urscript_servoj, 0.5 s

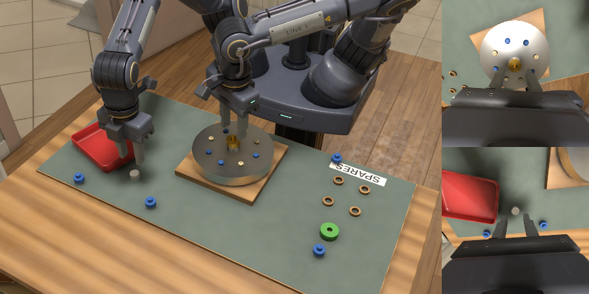R joints -10 51 2 59 -22 76 18, 607 -135 79, 0 0 -100, 0 100 0, 35. L joints -6 37 33 89 -37 75 -151, 457 40 119, 0 0 -100, -37 -93 0, 44. Torso joints 498. Base. Camera 1171 414 822, -63 -36 -69, -49 87 -1
servoj([-0.1798, 0.8839, 0.0413, 1.0309, -0.3867, 1.3202, 0.3192]) # right
rq_move(174) # right
servoj([-0.1074, 0.6496, 0.5752, 1.5617, -0.6433, 1.3083, -2.6399]) # left
rq_move(152) # left
set_torso([0.498])
set_base([0.000, 0.000, 0.0000])

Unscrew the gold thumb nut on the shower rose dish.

servoj([-0.0940, 0.6846, 0.5529, 1.6173, -0.6811, 1.2201, -2.6136]) # left
rq_move(245) # left
